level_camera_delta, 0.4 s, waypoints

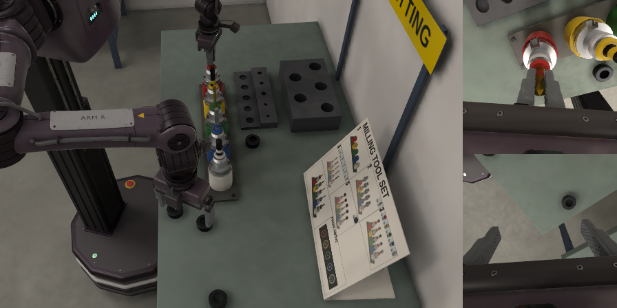R -110 863 537, -1 100 0, 90 1 -44, 110. L -78 989 1229, 0 100 0, -31 0 -95, 11. Base. Camera 1174, -1 78 63, 100 1 0

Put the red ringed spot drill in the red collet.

R500500500500500500500 L500500500500500500518 B500500500
